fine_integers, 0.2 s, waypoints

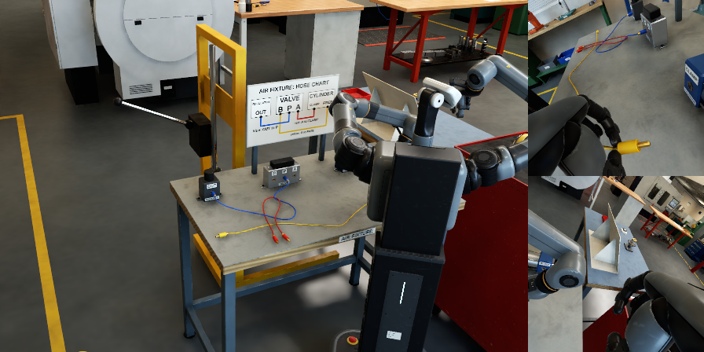R 406 -152 362, -2 4 -100, 100 7 -2, 12, tips 17 26 107, 26 67 109, 6 44 75, -13 40 67. L 477 72 66, 20 11 -97, 81 -58 11, 0, tips 17 -35 107, 25 -53 108, 6 -45 64, -14 -43 57. Base. Camera -1538 205 1070, 86 17 -48, 20 -98 3
40556,-15159,36172,-21168,-22633,-287,1231,1741,2635,10714,2576,6657,10870,560,4375,7478,-1312,4043,6657,47655,7214,6624,27658,14421,3633,0,1658,-3503,10745,2452,-5337,10840,560,-4525,6394,-1359,-4327,5658,0,0,0

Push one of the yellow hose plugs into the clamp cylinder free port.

40552,-15189,36170,-21170,-22634,-289,1245,1748,2625,10715,2552,6675,10877,560,4371,7414,-1314,4042,6668,48865,7059,6410,27659,14422,3635,50,1865,-4167,10481,2355,-4769,10521,560,-4525,6457,-1349,-4331,5650,2,0,-6
